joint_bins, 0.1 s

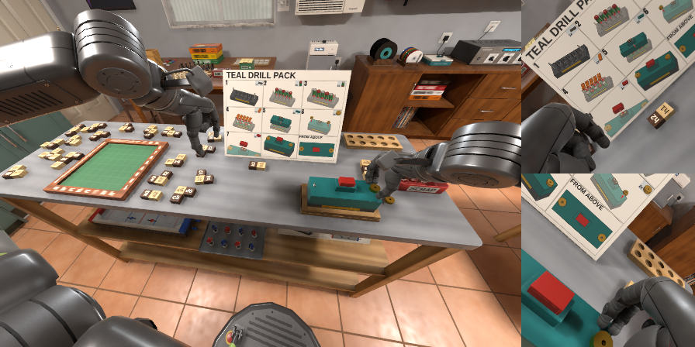R joints 133 46 -124 120 73 -53 65, 488 -159 58, 0 -1 -100, 97 25 0, 33, tips 15 23 124, 24 70 125, 6 71 125, -10 40 66, -21 39 59. L joints 150 67 -116 127 88 -77 58, 420 261 171, 0 0 -100, -100 0 0, 39, tips 15 -9 124, 15 -84 125, 7 -43 74, -10 -40 66, -22 -39 60. Torso joints 214. Base. Head 18 40. Camera 132 26 419, 64 24 -73, 31 -95 -4

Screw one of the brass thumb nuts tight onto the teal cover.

123 132 132 121 153 135 79 86 128 128 128 128 128 128 128 128 128 128 128 128 128 128 128 128 128 128 128 128 128 128 104 128 128 128 128 128 128 128 128 128 128 128 128 128 128 128 128 128 128 128 128 128
